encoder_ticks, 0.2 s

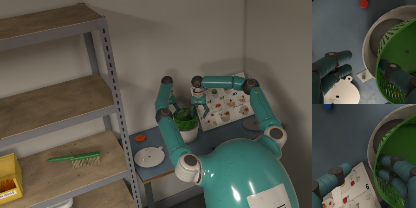R joints 147 47 -97 74 120 -91 -2, 568 -57 161, -1 0 -100, 54 84 -1, 36, tips 0 -27 146, 12 27 147, -12 26 147. L joints 138 34 -87 34 -73 101 -92, 669 95 160, 0 0 -100, -55 -83 0, 37, tips 0 28 146, 12 -26 147, -12 -26 146. Torso joints 320. Base. Camera -915 632 1170, 84 -24 -48, -33 -94 -11
3725,2581,944,2895,3411,1016,2028,36,0,-27,146,12,27,147,-12,26,147,3623,2430,1059,2438,1213,3202,1000,37,0,28,146,12,-26,147,-12,-26,146,320,0,0,2048

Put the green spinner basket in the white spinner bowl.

3681,2592,935,2951,3377,1075,2054,22,0,-27,146,12,20,145,-12,21,145,3575,2465,1057,2535,1202,3143,1046,22,0,21,144,12,-26,147,-12,-26,146,320,0,0,2048
